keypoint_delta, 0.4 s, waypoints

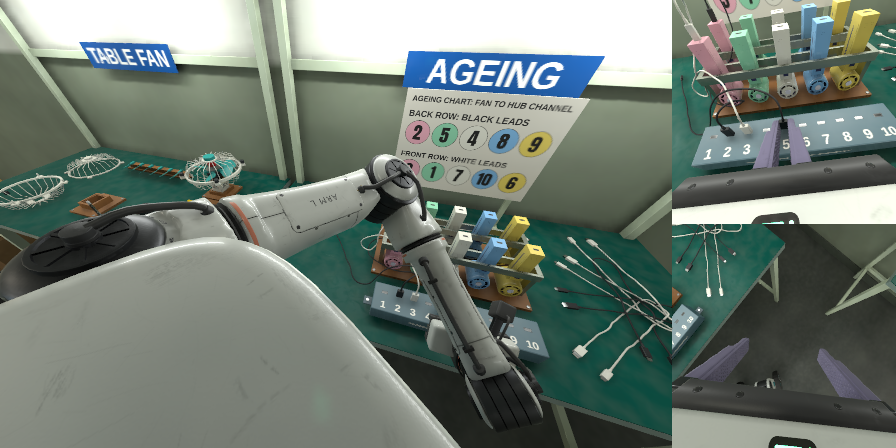R 465 279 -170, 25 97 6, 22 0 -98, 128. L 261 499 257, 23 62 75, 96 0 -29, 15. Base. Head 52 42. Camera 561, 0 67 74, 100 0 0

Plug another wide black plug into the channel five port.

R500500500 L500497501486502502514502494 B500500500
